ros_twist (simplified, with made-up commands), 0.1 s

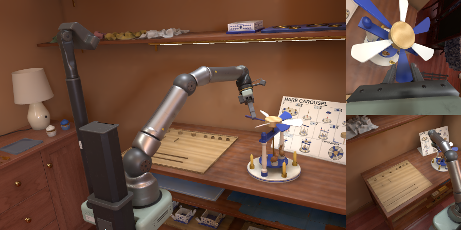R 578 -293 1058, -36 -39 -85, -83 -27 48, 38. Camera -850 -786 1594, 79 53 -32, 52 -85 -10

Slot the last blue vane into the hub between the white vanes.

twist: {linear: {x: 0.003, y: -0.033, z: -0.008}, angular: {x: 0.00, y: 0.00, z: 0.00}}
gripper: {position: 0.028}
